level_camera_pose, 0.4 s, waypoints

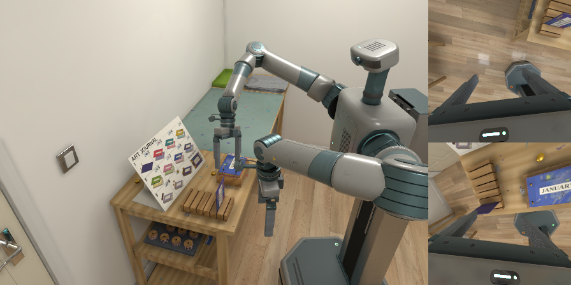R 28 816 1083, -2 93 -36, 67 28 68, 128. L 132 724 676, 0 100 0, -1 0 100, 128. Base. Camera 1013, -2 55 84, 100 4 0
R507704521498593464567528568128 L533681419500600500499500600128 B500500500

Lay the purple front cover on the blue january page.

R501700502487599496542509590128
